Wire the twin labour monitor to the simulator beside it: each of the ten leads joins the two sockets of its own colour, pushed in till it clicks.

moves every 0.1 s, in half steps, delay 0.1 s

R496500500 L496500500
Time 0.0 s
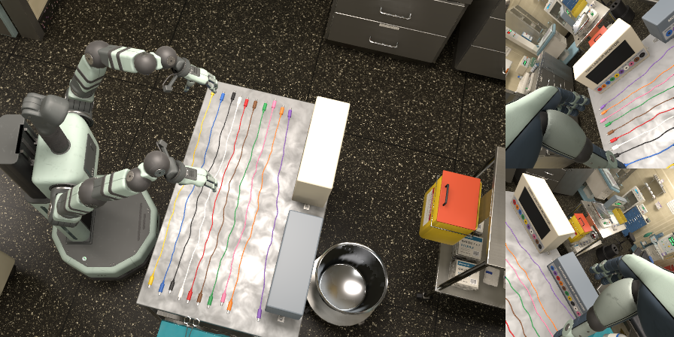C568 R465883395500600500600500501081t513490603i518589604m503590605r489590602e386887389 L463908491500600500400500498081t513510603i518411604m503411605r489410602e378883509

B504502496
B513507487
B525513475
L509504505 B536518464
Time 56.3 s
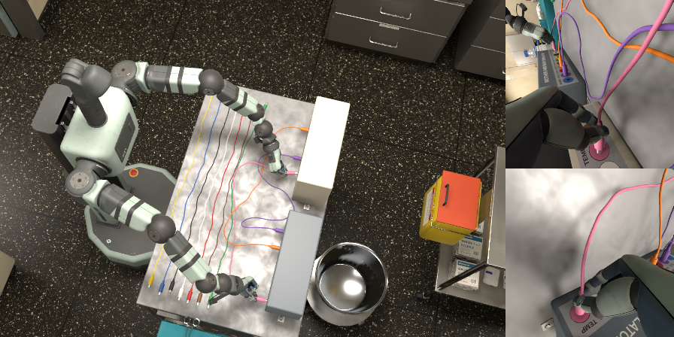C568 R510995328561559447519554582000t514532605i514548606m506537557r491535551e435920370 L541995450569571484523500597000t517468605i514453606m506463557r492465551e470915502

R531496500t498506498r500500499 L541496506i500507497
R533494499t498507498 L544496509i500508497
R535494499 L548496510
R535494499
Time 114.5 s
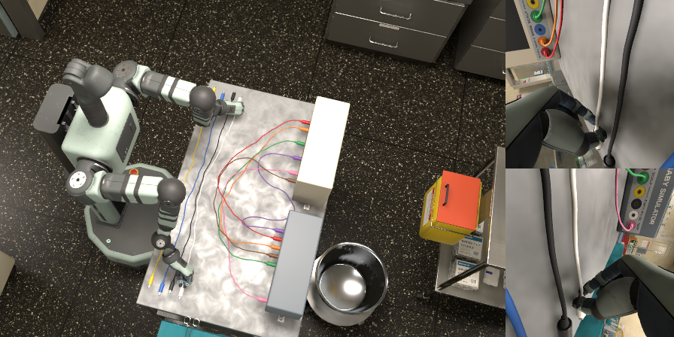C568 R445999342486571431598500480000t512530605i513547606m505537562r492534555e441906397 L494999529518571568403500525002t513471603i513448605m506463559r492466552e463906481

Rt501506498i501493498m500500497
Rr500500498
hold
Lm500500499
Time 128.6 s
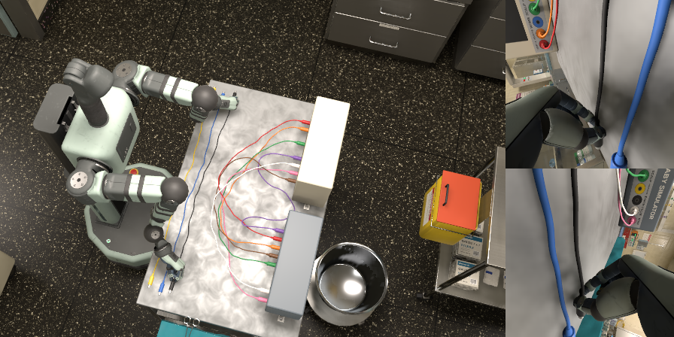C568 R436999347482570431597500475000t512531604i513548606m505537561r492534554e443912400 L488999535518571569403500525000t513467605i513450606m505463561r492466554e465909483

hold
R501482502501494502500 L498482492500504500500
R507462502499488502500 L503462479500512500500
R517442508497474505500 L513446449500526500500
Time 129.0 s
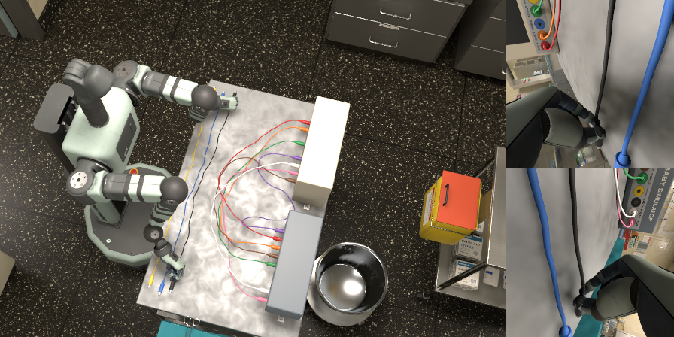C568 R436999347483570431597501476000t513531604i514548605m505537559r492534552e443910400 L488999534518571568403500526000t512467605i513451606m505463559r492466552e464908483

R525438514496462507500 L521444424500538500500
R533448514496460507500e466406480 L525456415500542500500
R541462514496462507500e457406464 L525468417500540500500
R547470514496464507500 L524476421498538501500
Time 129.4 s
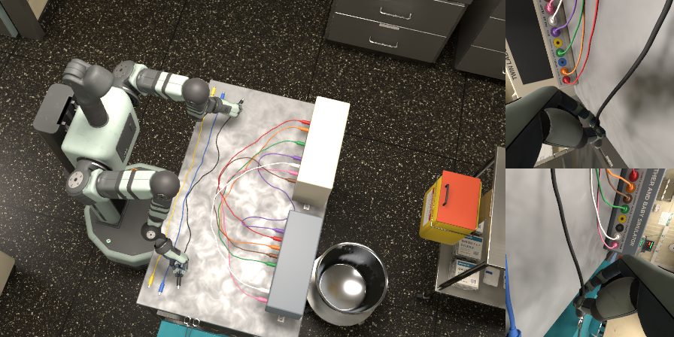C568 R443991349498568427600505502000t513531604i514548605m505537559r492534552e438894398 L494992518536571561414500551000t512467605i513451606m505463559r492466552e459893480

R553478513496464507500 L524478421498536501500t502493498r500499499e488448539
R556486508498464507500 L525482423500536500500e493460541
R560488507498462509500 L526486420500538500500
R573490503496456509500 L532486404500544500500
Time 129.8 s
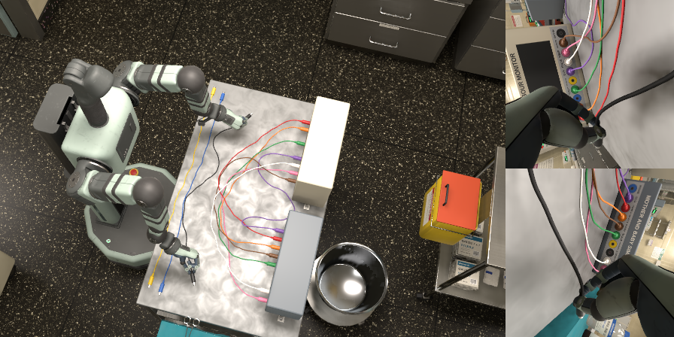C568 R455986351513566426596510526000t513531604i514548605m505537559r492534552e428880387 L500988501550571549430500572000t512467605i513451606m505463559r492465552e455883485

R583494500494448510500 L539488390500550500500
R588498495494444510500 L543490383498554501500
R587500493494446510500 L545496384498554501500
R585504494494446508500 L546502386498556501500
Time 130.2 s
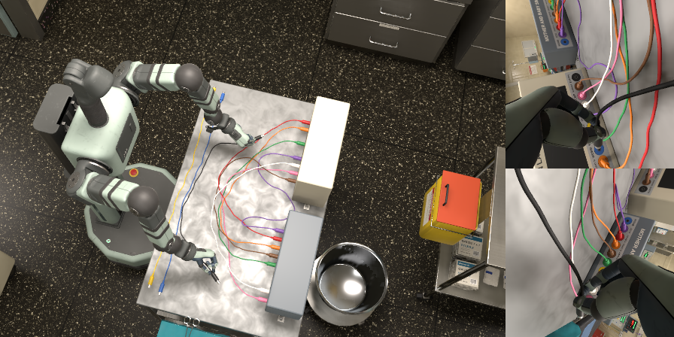C568 R473986350534565432580519558000t513531604i514548605m505537559r492534552e425880380 L509985478564571529460500591000t513467605i513451606m505463559r492465552e454880486

R583508494494448508500 L549506389500554500500
R582512490494448510500 L549510391500552500500
R582514490494450510500 L550516395498552501500
R576518490496452509500 L548524410498546501500
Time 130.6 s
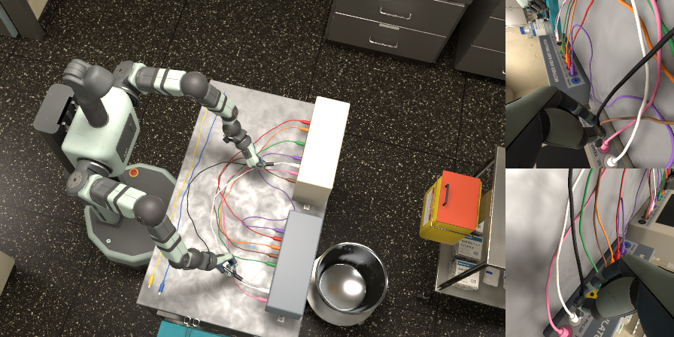C568 R492988348553565446551526582000t513531604i514548605m505537559r492534552e428888376 L520987453570571502498499600000t513467605i513451606m505463559r492465552e457888483

R566522492496458507500 L545528430498538501500
R548524493495470505500 L536528451498528499500
R534520497497482503500 L527524470499518498500
R523510500 L519514485
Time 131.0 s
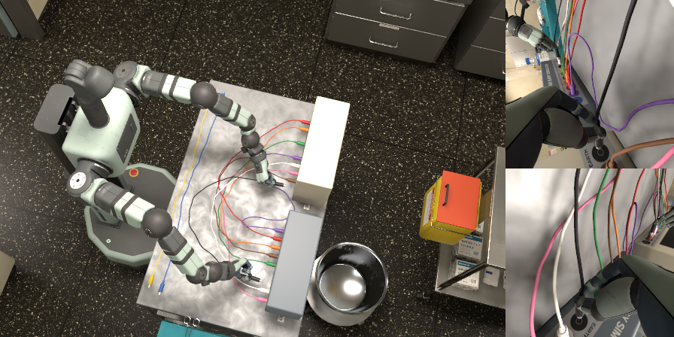C568 R504993347561567459527531591000t513531604i514548605m505537559r492534552e432903371 L529993439569571485522500598000t513467605i513451606m505463559r492465552e464903483

R515502500499498498500 L513504494
R507498502 L506498498
hold
R499498502500500500500
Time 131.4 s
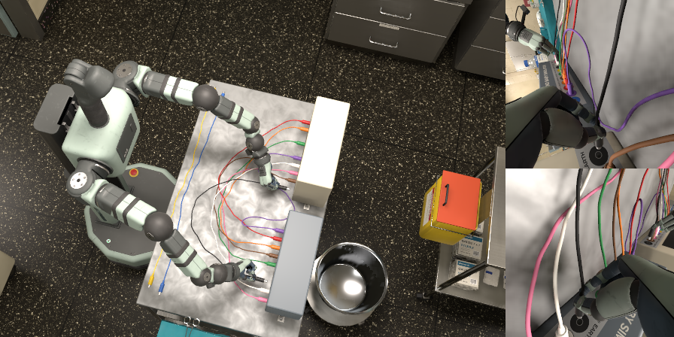C568 R508995346563567461524531592000t513531604i514548605m505537559r492534552e432908369 L532995436568571483525499597000t513467605i513451606m505463559r492465552e465908484

hold
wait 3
R497496505
hold
hold
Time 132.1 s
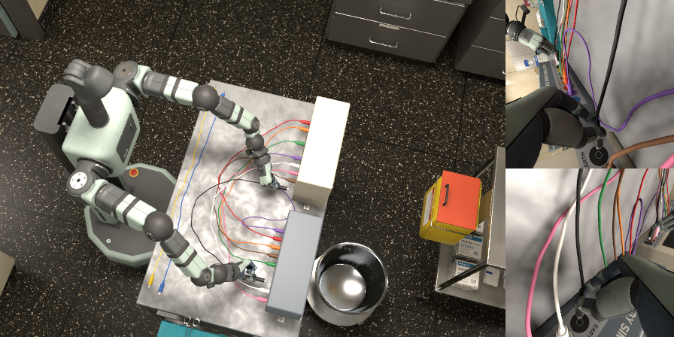C568 R509995346563567461524531592000t513531604i514548605m505537559r492534552e432908369 L532995436568571483525500597000t513467605i513451606m505463559r492465552e465908484

hold
R502496499 L503496505
R505494497 L508494508
R507494496 L510494508
R505494497 L510496506
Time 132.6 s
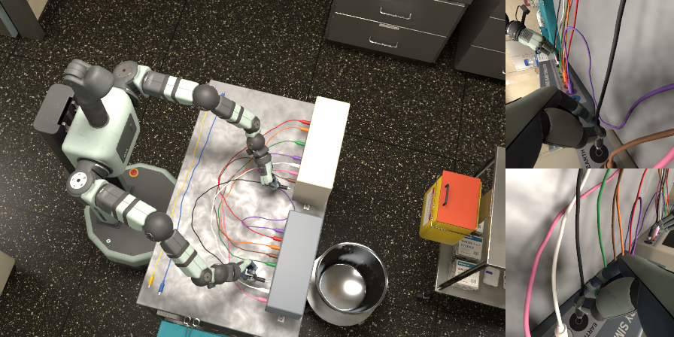C568 R509994346563567461524531592000t513531604i514548605m505537559r492534552e432909369 L533994437568571483525500597000t513467605i513451606m505463559r492465552e465909484

R506496498 L509498504
R507498502 L506498500
R507500502 L506498498
R507500502 L508498498
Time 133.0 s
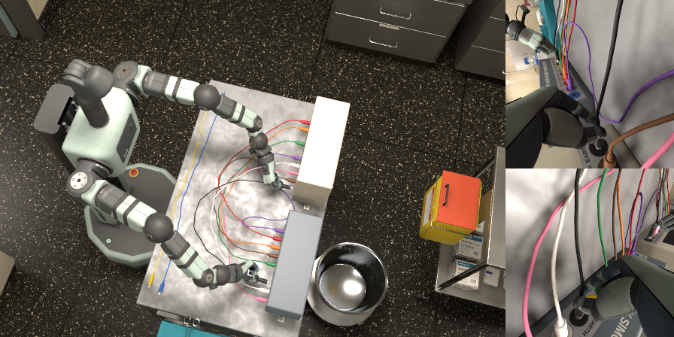C568 R511994345563567461524531592000t513531604i514548605m505537559r492534552e432910369 L535994437568571483525500597000t513467605i513451606m505463559r492465552e466910485

R510500499499496498500 L512500499498500499500
R514500496499494496500 L514500498497500497500
R509500495 L515498500499498496500
hold
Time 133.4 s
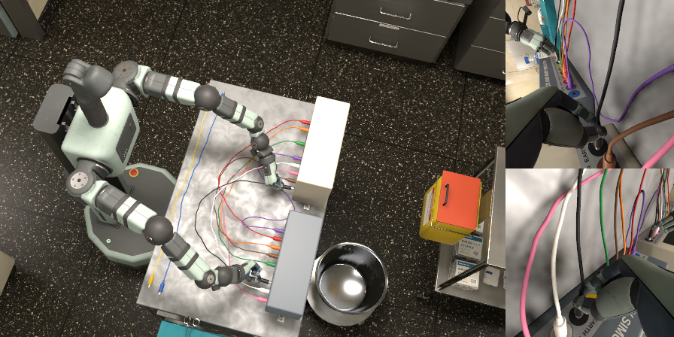C568 R513995345564566462522531592000t514531604i514548605m505537559r492534552e432915367 L536995436568571481526500597000t515467605i513451606m505463559r492465552e466913486

Lt498494498
hold
hold
L503500505
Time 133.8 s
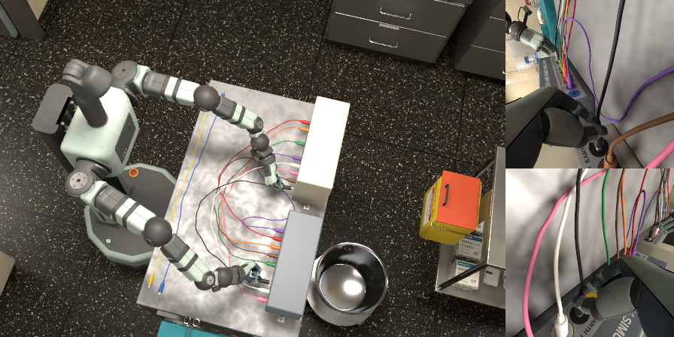C568 R513995344565566463522531593000t514531604i514548605m505537559r492534552e432916367 L536995436568571482525500597000t515467605i513451606m505463559r492465552e466913486

L495502505
L489502505
L486500504
L486498502
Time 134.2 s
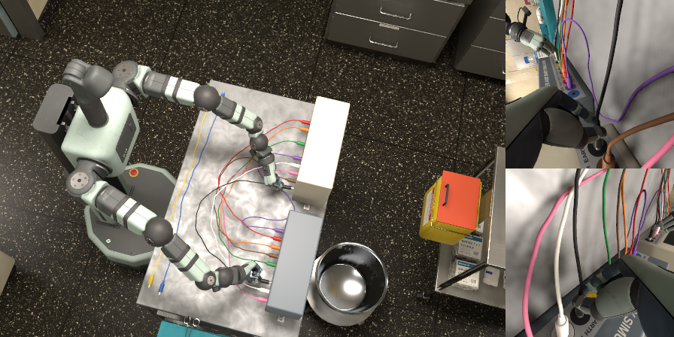C568 R514995345564567463522531593000t514531604i514548605m505537559r492534552e432916367 L536995436569570482525500597000t513467605i513451606m505463559r492465552e466912485

L488498503
hold
L497500503
hold
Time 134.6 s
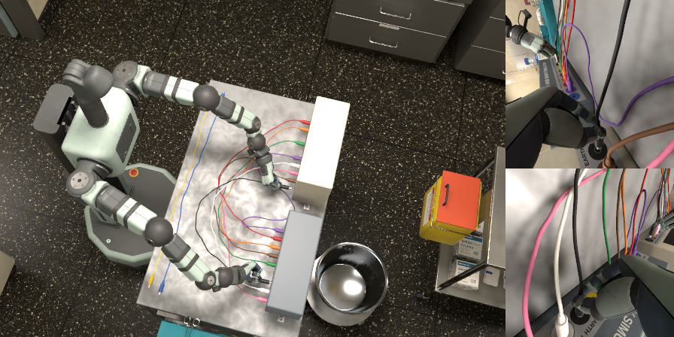C568 R514995344565567463522531593000t514531604i514548605m505537559r492534552e432915367 L534995437569570482525500597000t513467605i513451606m505463559r492465552e466910485

hold
L502496499
Rt497504499m500500499r500501499 L506494498
L508496498
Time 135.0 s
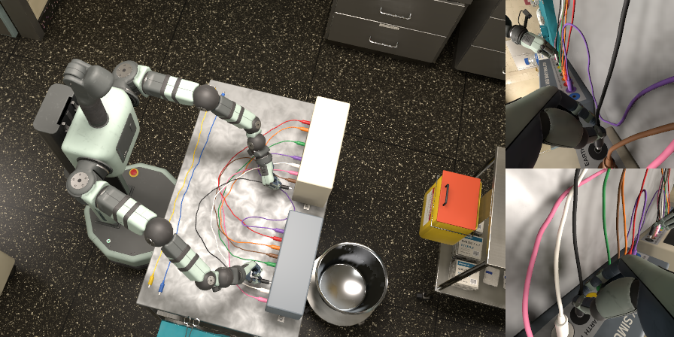C568 R514995344565567463522531593000t514531604i514548605m505537559r492534552e432915367 L534995436569570482525500597000t513467605i513451606m505463559r492465552e466910485

L506498498
L506500498
L508500498
L511500501500502500500
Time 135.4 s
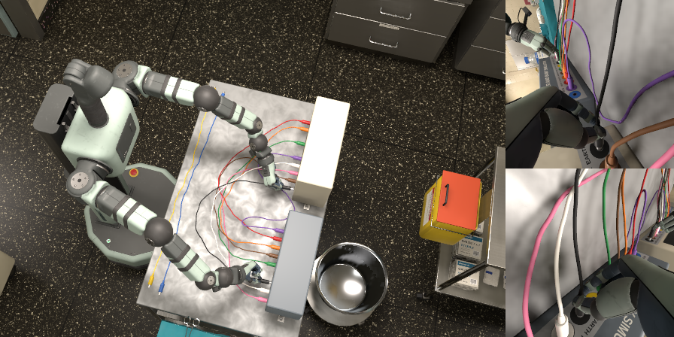C568 R514995344565567463522531593000t514531604i514548605m505537559r492535551e432915367 L536995436569570482525500597000t513467605i513451606m505463559r492465552e466911485

L513498503500504500500
L511496503
L507496502499502498500
hold
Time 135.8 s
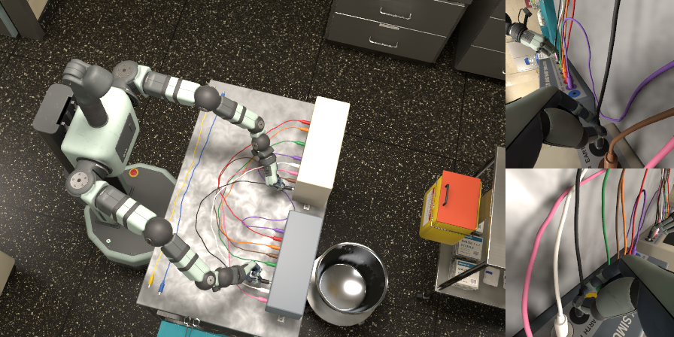C568 R514995345565566462522531593000t514531604i514548605m505537559r492535551e432916367 L537994435569570481527500596000t514467605i513451606m505463559r492465552e466914486

hold
R515496500t498505499i500496499m500500499 L513500503t498493498i501508497m500500499
R524494498t498506498i501495498m500500498 L519500501t498492498i502510497r500500499
R526494497i501494498r500500499 L523500500t498491498m500500498
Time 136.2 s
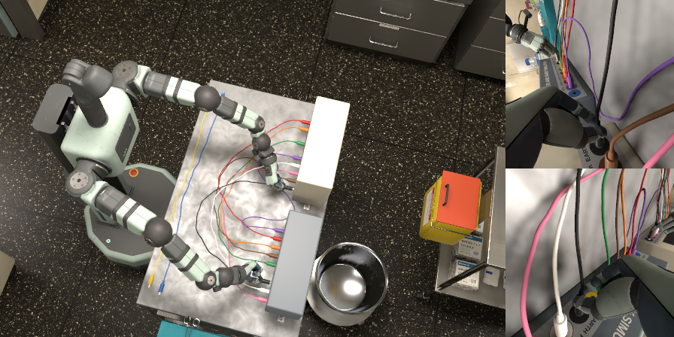C568 R514995344564567463522531593000t514531605i514548605m505537558r492535551e432916367 L538995435569570480527500596000t514468605i513452606m505463558r492465551e467915486

R528492495m500500498r500500498 L525498500m500500498r500500498
R532494495t498506498 L529500498499498498500
R533494493 L534502497t496491497
R533496493 L539500498t497491497i500509497m500500499r500499499
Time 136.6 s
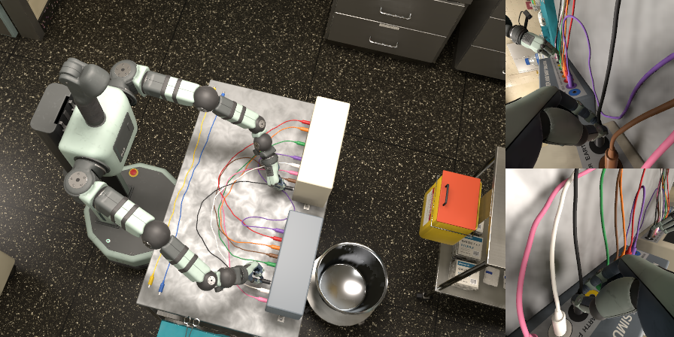C568 R516994344564567463521531593000t517531604i515548605m505537556r492535550e431922366 L538994435568571480528500596000t516467606i515452606m505463556r492465550e467918487

R529496494 L537498500
hold
hold
R516498500 L521502501
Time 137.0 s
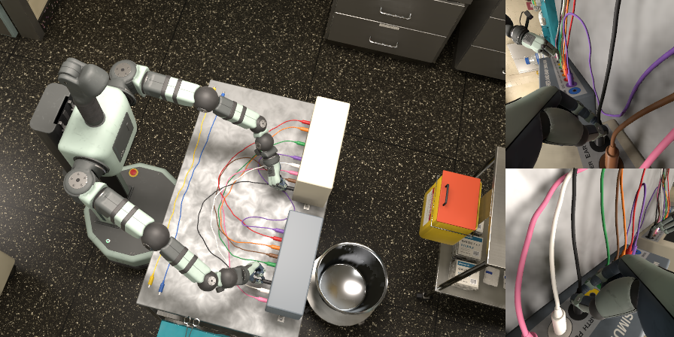C568 R517994344564568463521531593000t518531604i515549605m505537556r492535549e431926365 L539994435567571480528500596000t517467606i514452606m505463555r492464549e467921488

R506498500t497505499i500494499m500500499 L509504502t497493498i500507498
R502498501t499502500i500498500m500500499 L502504501t499498499i500502499
R498494501t501500500i500501500m500500501 L497500503t501500500i501500500
R488482503t501500500i500502500m500500501 L484486509t501501500i500499500
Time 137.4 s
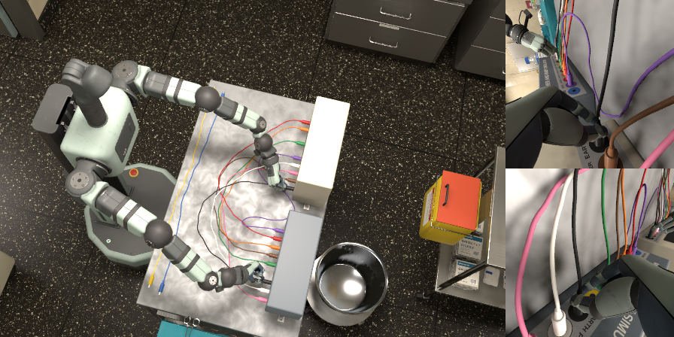C568 R516995344565567463522531593000t517530605i515548606m505537555r492535549e432920366 L539994435569570480527500596000t515468606i514451606m505463555r492464549e467917487

R477472506499504498500t500499500 L465470518500494500500t501501500i500499500
R459462511501512496500i500501500 L446458531500480500500t501502500i500499500
R442460516503522495500t499496500i500503500m500500501r500500502 L430456546500466500500t500504500i500497500m500500501r500500501
R429462515504534493500t497495500i499504500m500500503r500499504 L419462561500456500500t498507499i499495499m500499503r500501503
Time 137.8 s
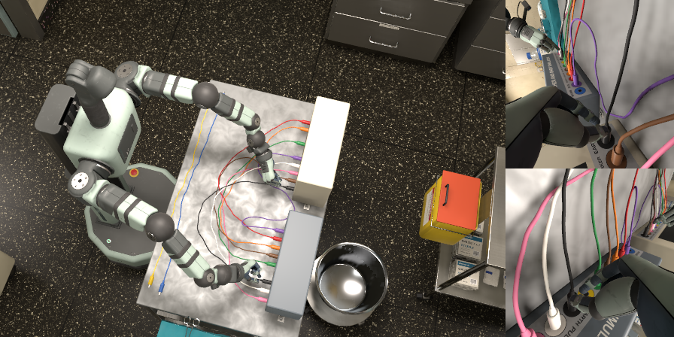C568 R511990345564566459528530591001t518529605i515550606m505537556r492535549e432908369 L533989440570570487517500599000t517469606i514450606m505463555r492464549e464904484

R423472515504540493500t496496500i498504500m500500505r500499504 L418474574501450502500t497507499i499495499r500501504e458414497
R417480514504544493500r500499504 L419484584502446501500t497504499i499497499m500499503r500501504e464424512
R414484513505546495500t497499500m500500503 L422490587502444501500i499499500m500500502r500501504e465440507
R414488513507546494500r500500502 L425492591501444502500m500500502
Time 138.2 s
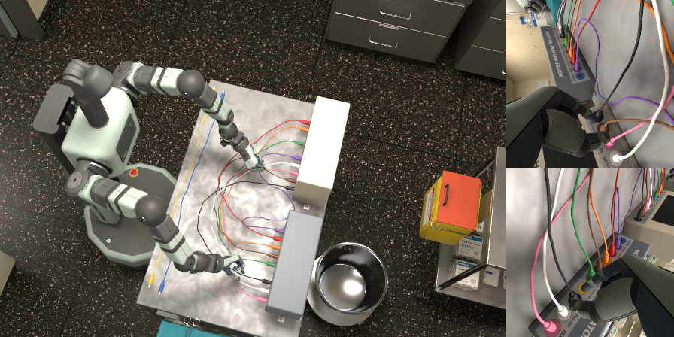C568 R494984347553564444555525580008t514525605i513554606m505537561r492534554e429889376 L516983456570570514480500598009t514475605i513445605m505462559r492466553e455884483

R414492511506544492500m500500501 L429496592501446502500t499500500
R413494507506544492500 L434498594502446501500i500501500m500500502
R413498507506544492500 L437502596502444499500e490508470
R415502506506546492500 L442504599500442500500e512524484
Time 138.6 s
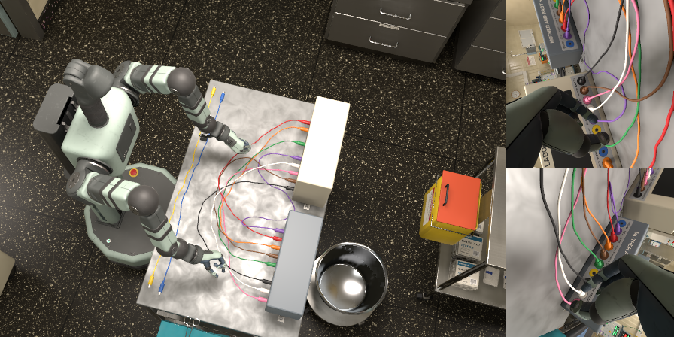C568 R476982348536564432579517559008t513525605i513554606m505537562r492534555e425879381 L501982476559570540444500583009t513476605i513445605m505462561r492466555e448877480

R417504506504546493500 L444508600500442500500m500501501e528538497
R416506504504546493500 L449510603500442500500e538546508
R418508502506544492500 L453512602502444499500e535548507
R421508501504542493500e524516537 L461514591502452499500e527540499
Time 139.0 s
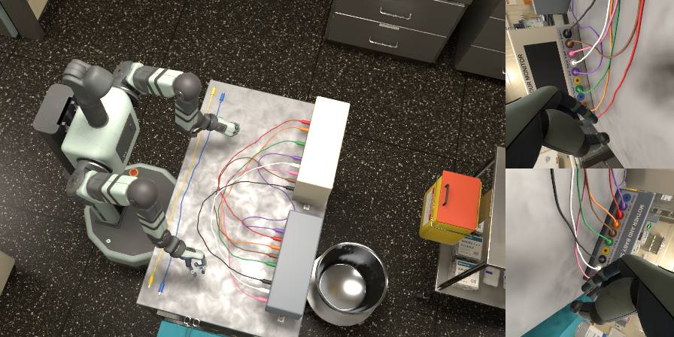C568 R458983349517565426595511530008t513525605i513554606m505537562r492534555e424876385 L489984497538571559416500554008t513476605i513446605m505463562r492466555e452883479

R427512497504540493500e534530534 L467514577502458499500e518532497
R432514495504538493500e542550534 L471514570500466500500e511528495
R436516492504538493500e551568536 L475516567500476500500e514528496
R438518492502536493500e554584547 L477520568500486500500
